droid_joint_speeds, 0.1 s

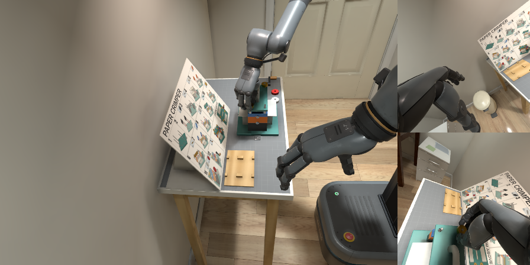R joints 71 52 -85 101 76 -39 9, 588 -41 943, -4 -6 -100, 53 85 -7, 17, tips 16 29 123, 25 63 124, 6 61 124, -13 40 59. L joints -26 88 38 105 -92 67 -172, 478 428 1158, 0 -1 -100, -100 -1 0, 96, tips 17 13 122, 29 -106 123, 6 -107 125, -18 -107 121. Torso joints 728. Base. Camera 604 777 1609, 17 -70 -69, -99 -10 -14

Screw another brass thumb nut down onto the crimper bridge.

[-0.43, -0.05, 0.18, 0.31, -1.81, -0.62, 2.57, 0.98, 0.002, 0.009, 0.001, 0.000, 0.000, 0.000, 0.000, 0.000, 0.000, 0.000, 0.000, 0.000, -0.01, -0.02, 0.01, -0.01, 0.00, 0.00, -0.03, 0.00, 0.000, 0.000, 0.000, 0.000, 0.000, 0.000, 0.000, 0.000, 0.000, 0.000, 0.000, 0.000, 0.000, 0.000, 0.000, 0.00]
